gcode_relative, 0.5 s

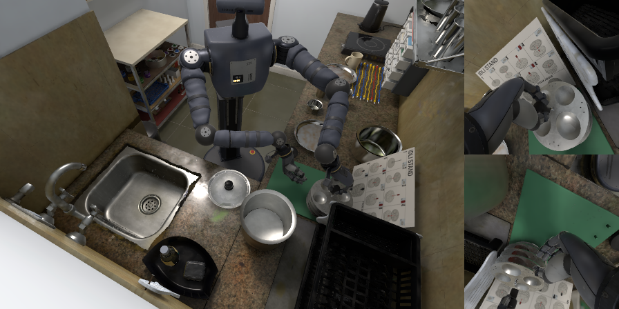R 596 150 116, 80 56 -20, -17 -11 -98, 18, tips 15 30 124, 21 64 126, 4 63 125, -13 64 122, -28 66 109. L 704 229 178, 0 0 -100, -50 -86 0, 18, tips 13 -30 124, 24 -55 124, 7 -70 126, -10 -43 56, -22 -42 51. Base. Camera 1012 -303 1028, -56 16 -81, 26 96 1

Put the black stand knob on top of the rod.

T2 G91 G1 X8.7 Y-0.1 Z-10.2 A0.0 B0.0 C0.0 S2.5
T2 M100 (thumb) 1.8 -3.1 -2.1
T2 M100 (middle) -0.6 1.4 -1.0
